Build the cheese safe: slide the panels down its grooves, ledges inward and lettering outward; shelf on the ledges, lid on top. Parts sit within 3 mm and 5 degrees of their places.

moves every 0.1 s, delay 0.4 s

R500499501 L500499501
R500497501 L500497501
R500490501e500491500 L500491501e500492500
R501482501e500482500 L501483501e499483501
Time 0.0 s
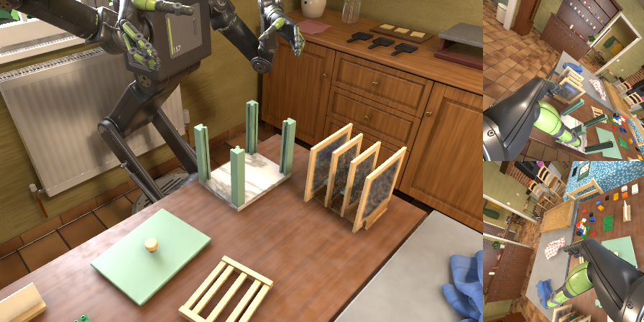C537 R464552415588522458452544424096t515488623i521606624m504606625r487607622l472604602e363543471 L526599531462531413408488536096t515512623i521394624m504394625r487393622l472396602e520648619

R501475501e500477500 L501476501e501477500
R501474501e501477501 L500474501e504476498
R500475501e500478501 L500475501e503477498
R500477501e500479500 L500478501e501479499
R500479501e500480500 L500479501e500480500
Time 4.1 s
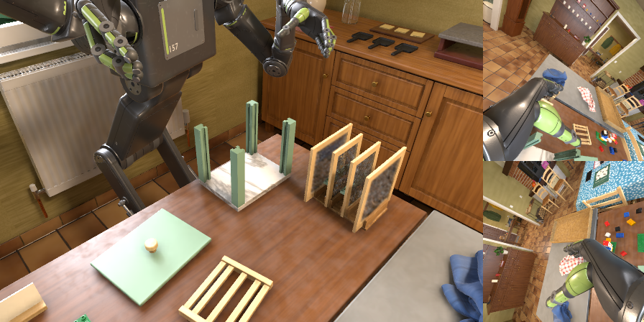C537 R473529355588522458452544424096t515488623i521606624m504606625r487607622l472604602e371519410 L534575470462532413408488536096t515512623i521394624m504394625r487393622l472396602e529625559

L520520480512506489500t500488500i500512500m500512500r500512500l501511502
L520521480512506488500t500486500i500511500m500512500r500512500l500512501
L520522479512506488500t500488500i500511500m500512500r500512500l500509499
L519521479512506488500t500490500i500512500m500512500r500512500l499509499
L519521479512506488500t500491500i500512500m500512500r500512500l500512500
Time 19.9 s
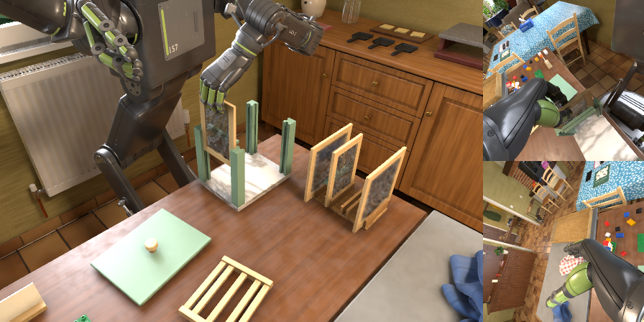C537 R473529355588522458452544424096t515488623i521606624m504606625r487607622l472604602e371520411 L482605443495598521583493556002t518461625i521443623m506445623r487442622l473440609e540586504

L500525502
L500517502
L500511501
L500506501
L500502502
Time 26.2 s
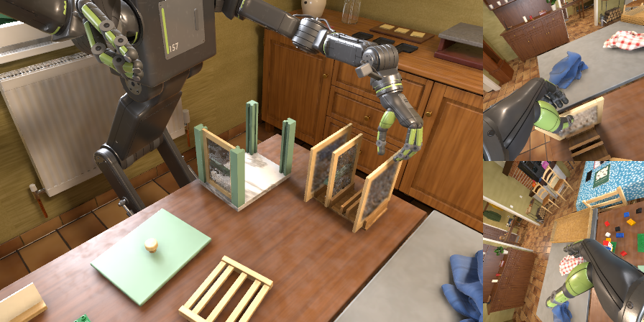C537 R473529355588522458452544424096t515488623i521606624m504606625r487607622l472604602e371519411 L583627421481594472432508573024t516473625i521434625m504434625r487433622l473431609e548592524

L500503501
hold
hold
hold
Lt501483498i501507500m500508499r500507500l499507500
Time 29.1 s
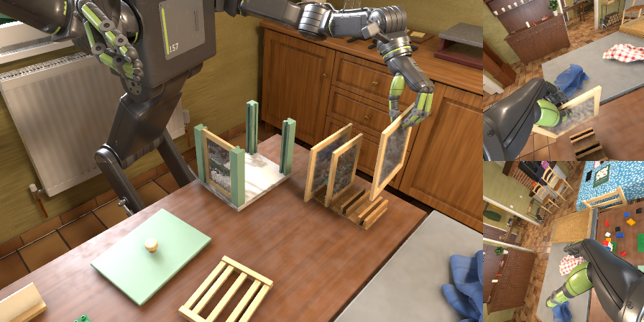C537 R473529355588522458452544424096t515488623i521606624m504606625r487607622l472604602e371520411 L583601421481594472432508573002t517460624i522442623m504443623r487442622l473440609e551580522

L500485502
L500492502
hold
hold
L494499503
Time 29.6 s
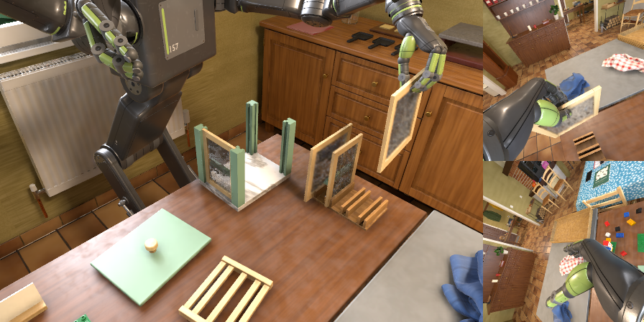C537 R473529355588522458452544424096t515488623i521606624m504606625r487607622l472604602e371520411 L583582421481594472432508573002t517460624i522442623m504443623r487442622l473440609e551569519

L488499505500501500500
L481499509501501500500
L473498512501501500500
L464498515501501501500e505506516
L457498517502502501500e505503518
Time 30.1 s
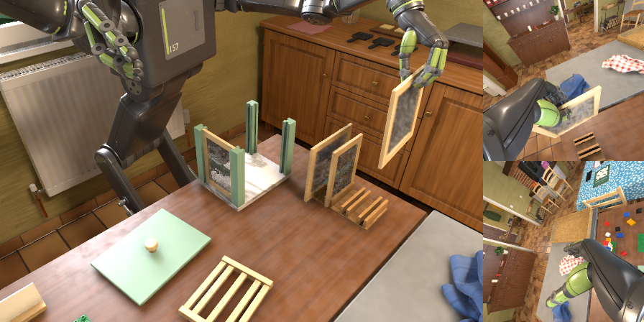C537 R473529355588522458452544424096t515488623i521606624m504606625r487607622l472604602e371520411 L582580421481594472432508573002t517460624i522442623m504443623r487442622l473440609e551568519

L453498519e504503515
L451498519502502500500
L450498519502502501500
L449499519502502501500
L450498520502502501500
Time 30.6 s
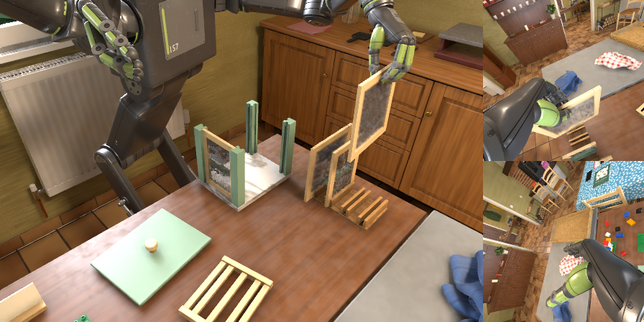C537 R473529355588522458452544424096t515488623i521606624m504606625r487607622l472604602e371520411 L566580427480594474434506574002t517460624i522442623m504443623r487442622l473440609e554571527

L451498520502502501500
L453498518502502501500
L456498516502502501500
L462499514502502500500
L468499513502502500500
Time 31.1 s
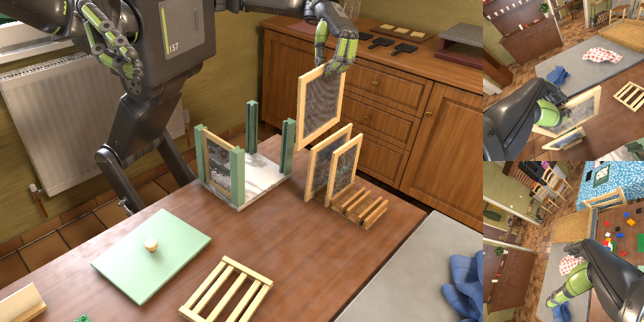C537 R473529355588522458452544424096t515488623i521606624m504606625r487607622l472604602e371520411 L538580437479595477436504577002t517460624i522442623m504443623r487442622l473440609e555573531

L475501510
L481503508e500498497
L489505506
L496505503
L499504502
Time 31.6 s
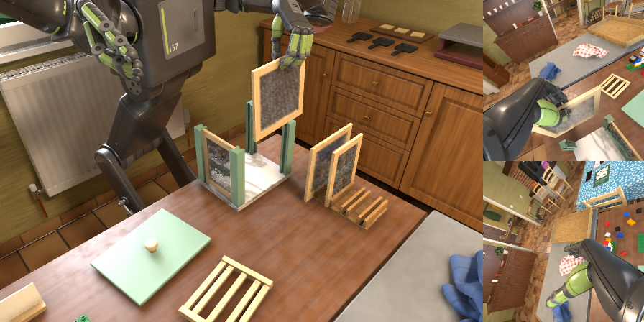C537 R473529355588522458452544424096t515488623i521606624m504606625r487607622l472604602e371519411 L517580445478596481438501579002t517460624i522442623m504443623r487442622l473440609e554572527

L500501501500501501500
hold
L500498502500500500500
hold
L499499502
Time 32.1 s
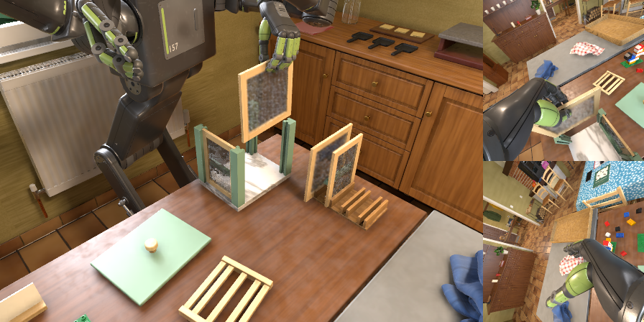C537 R473529355588522458452544424096t515488623i521606624m504606625r487607622l472604602e371519411 L511583447477596482438500579002t517460624i522442623m504443623r487442622l473440609e553572527

L498502503500501499500
L497505504501501499500
L498506504
L499505503
L500504502
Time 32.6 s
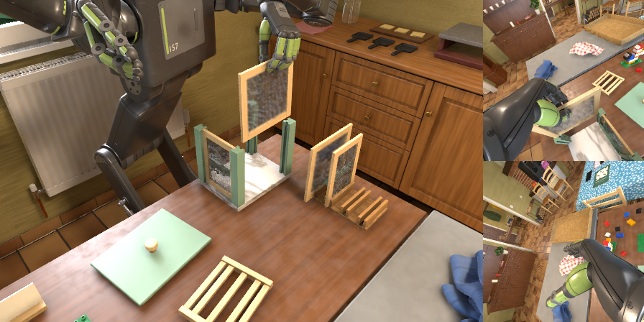C537 R473529355588522458452544424096t515488623i521606624m504606625r487607622l472604602e371519411 L511583447477596482439500579002t517460624i522442623m504443623r487442622l473440609e553572527

L499503501
L497502500
L496500498
L498499498
L501498498
